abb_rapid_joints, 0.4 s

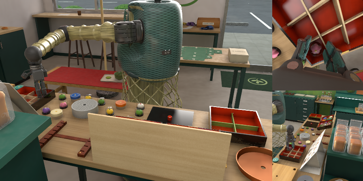R joints 97 144 81 124 -97 -89 61, 112 -753 888, -1 0 -100, -99 -15 1, 49. Torso joints 639. Base. Camera 1458 -631 1460, -86 29 -42, 33 94 -1
MoveAbsJ [96.7,143.9,81.0,123.7,-97.3,-89.2,61.4], vmax, fine, tool0;
g_MoveTo 48.6;
Set_torso [639.3];
Set_base [0.0,0.0,0.0];

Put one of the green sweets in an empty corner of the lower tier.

MoveAbsJ [95.9,143.0,86.1,126.9,-94.0,-93.0,65.0], vmax, fine, tool0;
Set_torso [638.0];
Set_base [0.1,0.0,0.0];
